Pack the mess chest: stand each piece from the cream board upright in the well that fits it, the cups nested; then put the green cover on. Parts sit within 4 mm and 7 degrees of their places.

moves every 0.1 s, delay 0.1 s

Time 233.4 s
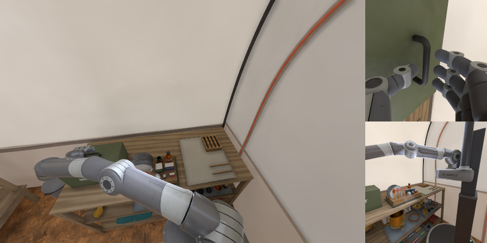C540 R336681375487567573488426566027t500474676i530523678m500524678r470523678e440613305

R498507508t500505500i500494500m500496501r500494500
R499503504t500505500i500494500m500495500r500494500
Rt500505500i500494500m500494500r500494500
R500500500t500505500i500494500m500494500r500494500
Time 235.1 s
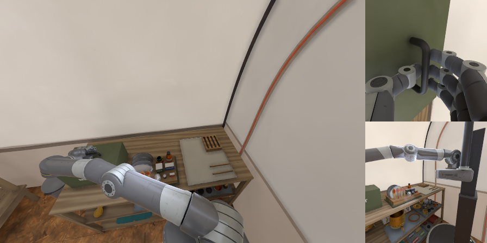C540 R336683378487567573488426566007t500482676i530512678m500512678r470512678e440617305

R512446502e513455514
R514446501
R517448501
R521449500
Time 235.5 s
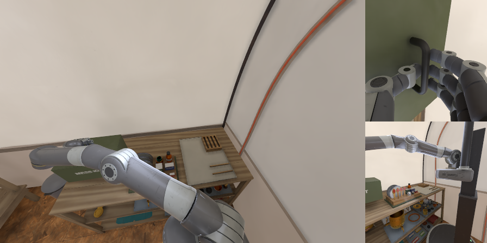C540 R340661379486567573488426566007t500482676i530512678m500512678r470512678e446598310

R529452499
R536458499
R543467498
R547475496e541455509
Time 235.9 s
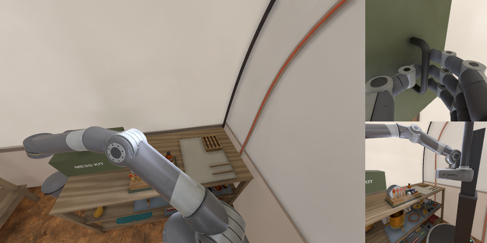C540 R352641379486567573488425566007t500482676i530512678m500512678r470512678e458576314

R551485495
R553492495
R553496495
R552498494
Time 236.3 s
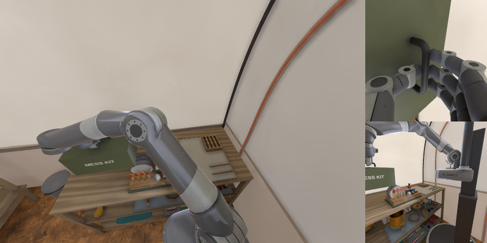C540 R373635377486567573488425565007t500482676i530512678m500512678r470512678e476557317

R552500494
R553500494e536475491
R553500494e536477489
R553500494
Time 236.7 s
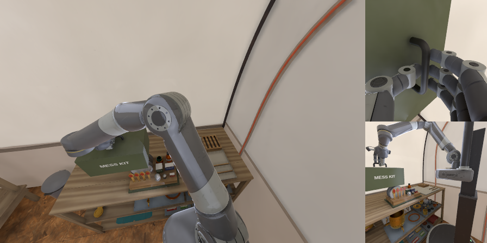C540 R393635376486567573488425565007t500482676i530512678m500512678r470512678e493544314

R552500494
R552499494
R552499494
R551499494
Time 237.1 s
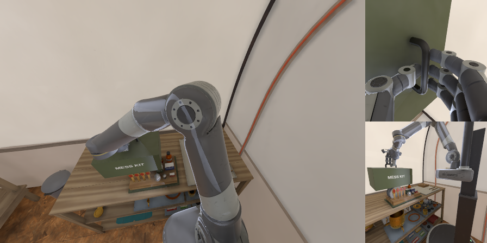C540 R419636374486567573488425566007t500482676i530512678m500512678r470512678e509534304

R545499495
R537499495
R526499497
R516499498
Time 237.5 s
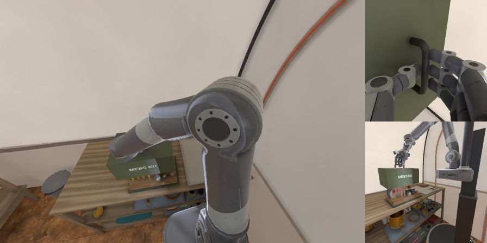C540 R438637372486567573488426566007t500482676i530512678m500512678r470512678e518528289

R508499499
R504498499
hold
hold
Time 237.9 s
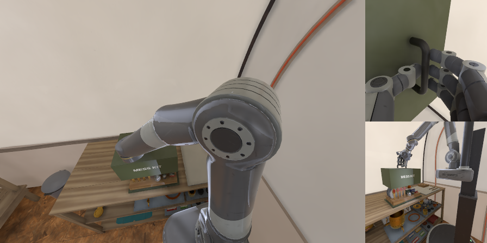C540 R443637371486567573488426566007t500482676i530512678m500512678r470512678e520527285

hold
R501507499500501500500
R501518499
R500527500
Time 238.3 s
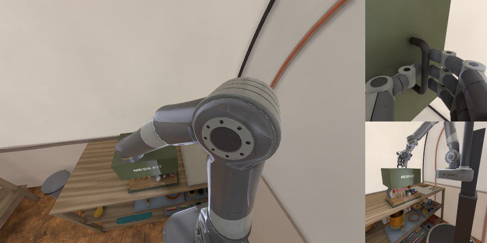C540 R443637372487567573488426566007t500482676i530512678m500512678r470512678e519528287

R500532500
R500534499
R501534499
R501533498
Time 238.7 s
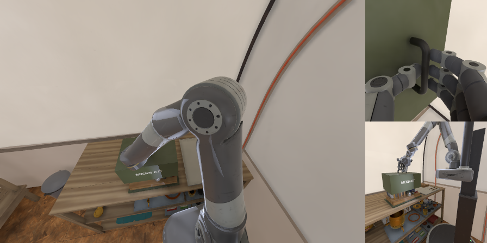C540 R443653372487567573489426566007t500482676i530512678m500512678r470512678e514532301

R501530498
R500522498t500523489i500489495m500491496r500490496e491514525
R501513499e495510517
R501506499e497505507
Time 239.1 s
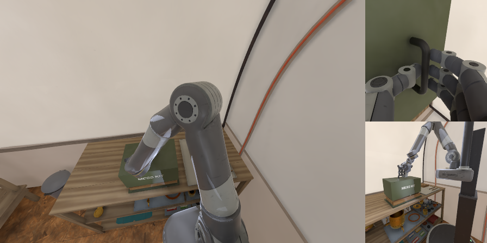C540 R443666372487567573488426566007t500482676i530512678m500512678r470511678e508539314

R501501499e498502501
Re500500499
hold
hold
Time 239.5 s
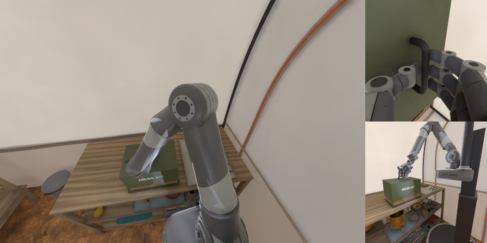C540 R443669372487567573488426566007t500482676i530511678m500512678r470512678e507541317

hold
hold
R501497498
hold
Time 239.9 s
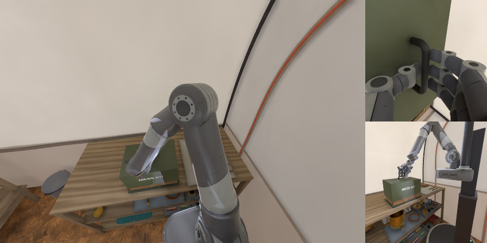C540 R443669372487567573488426566007t500482676i530511678m500512678r470512678e507541317

R501497499
hold
hold
hold
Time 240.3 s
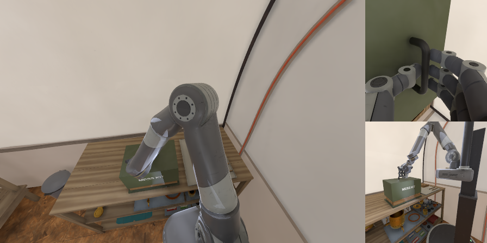C540 R444669372487567573488426566007t500482676i530511678m500512678r470512678e508540316

R500499499
R499501499499500500500
R499502499
R500503499
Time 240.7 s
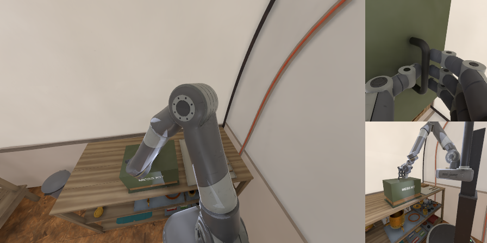C540 R443669372487567573488426566007t500482676i530511678m500512678r470512678e507541317

R501503499
R500503499
R500503499
R500503499
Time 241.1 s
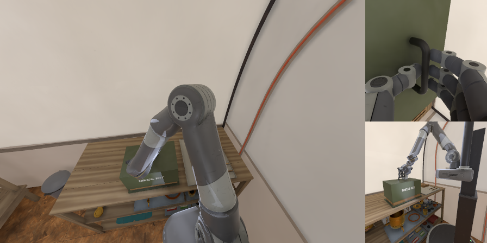C540 R443672372487568572489427567007t500482676i530511678m500512678r470512678e506542319

R500503499
R501503499
R501503499
R501504499
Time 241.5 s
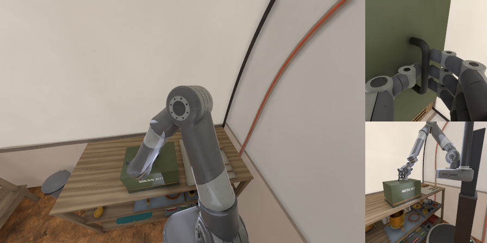C540 R443675372487568572488427567007t500482676i530512678m500512678r470512678e505544321

R500504499
R500503499
R501502499
R501503499
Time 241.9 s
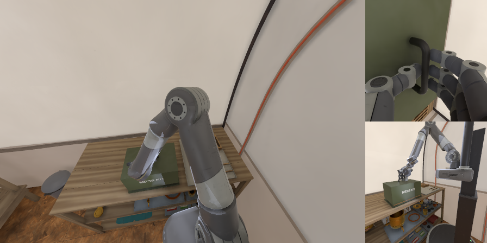C540 R443677372487568572488427567007t500482676i530512678m500512678r470512678e504546323

R501504499
R500503499
R500503499
R500503498
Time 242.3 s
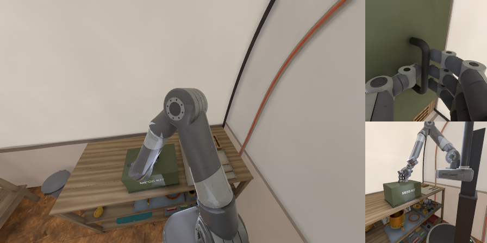C540 R443680372487568572488427567007t500482676i530512678m500512678r470512678e502548325

hold
hold
R501499499
hold
hold
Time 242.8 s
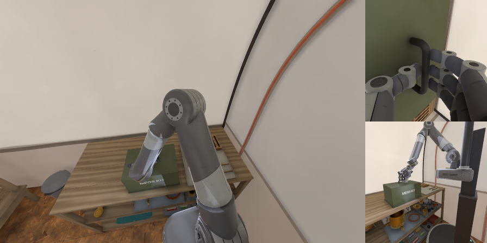C540 R443681372487568572488426567007t500482676i530512678m500512678r470512678e501548326

hold
R501502500t500517492i500492497m500493497r500492497
Rt500506498i500497499m500498499r500497499
Rt500499500i500501500m500501500r500501500
Rt500496501i500502500m500502500r500502500
Rt500495500i500504500m500504500r500504500
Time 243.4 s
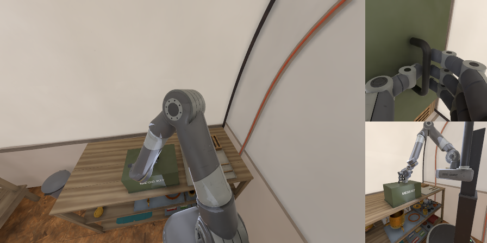C540 R443682372487568572488426567007t500483675i530512678m500513678r470512678e501549326

Rt500495500i500504500m500504500r500504500
Rt500492500i500510500m500509500r500510500
Rt500495500r500508500
hold
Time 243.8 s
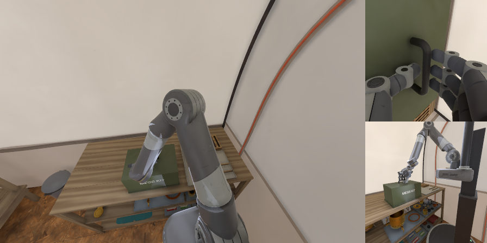C540 R443681372487568572488426567018t500477675i530518678m500518678r470518678e501549326

R500500500
R500499499
R501492492
R503484483
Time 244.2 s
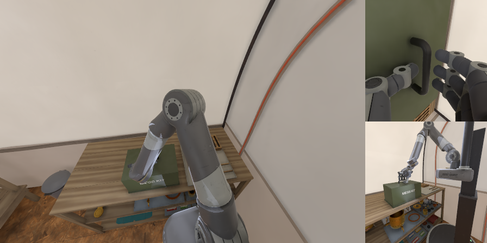C540 R443681371487568572488426567026t500474675i530524679m500523678r470523678e501549326

R504475475
R505468471
R505466471
R505467473
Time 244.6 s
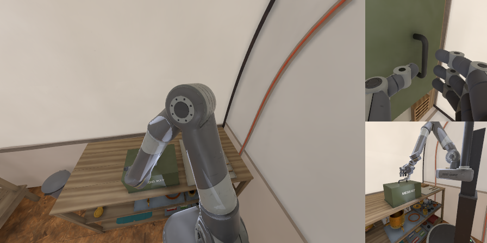C540 R445669360487568573488426567026t500474675i530524679m500523678r470523678e506540315

R504474479
R503483485
R501491493
hold
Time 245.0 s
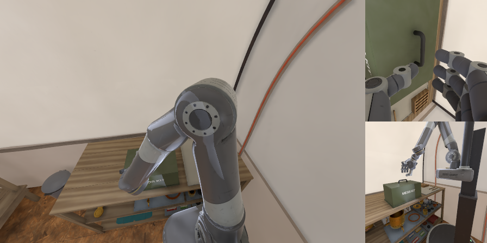C540 R447659352487568573488426567026t500474675i530524679m500523678r470523678e512532299

hold
hold
hold
hold
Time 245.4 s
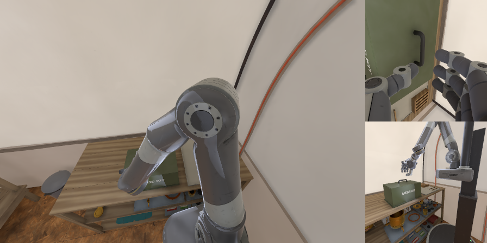C540 R447659352487568572488426567026t500474675i530524679m500523678r470523678e512531298

hold
hold
hold
hold
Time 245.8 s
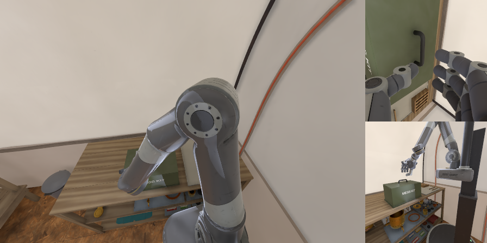C540 R447659352487568572488426567026t500474675i530524679m500523678r470523678e512531298

hold
hold
hold
hold
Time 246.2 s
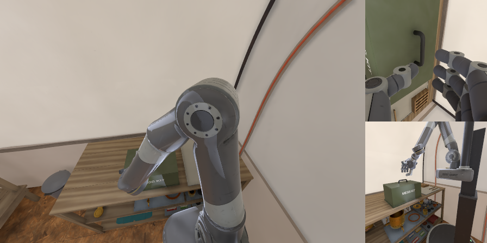C540 R447659352487568572488426567026t500474675i530524679m500523678r470523678e512531298

done
